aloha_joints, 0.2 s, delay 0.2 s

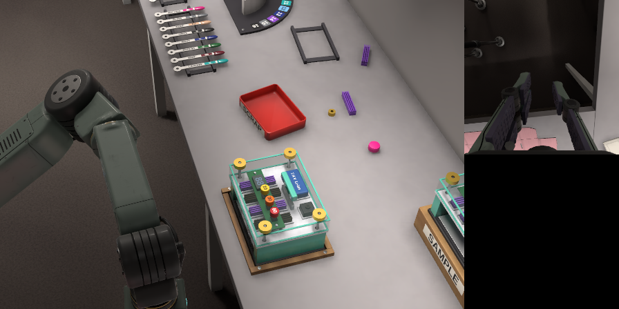R joints -1 113 77 107 64 95 10, 459 -377 188, 0 0 -100, 87 -50 0, 30. Torso joints 618. Base. Camera 238 -819 1135, 43 53 -73, 78 -62 0
[-0.011, 1.977, 1.336, 1.869, 1.115, 1.662, 0.168, 0.25, 0.618, 0.000, 0.000, 0.000]

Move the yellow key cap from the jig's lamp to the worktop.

[-0.011, 1.976, 1.337, 1.868, 1.115, 1.662, 0.169, 0.25, 0.618, 0.031, 0.029, -0.025]
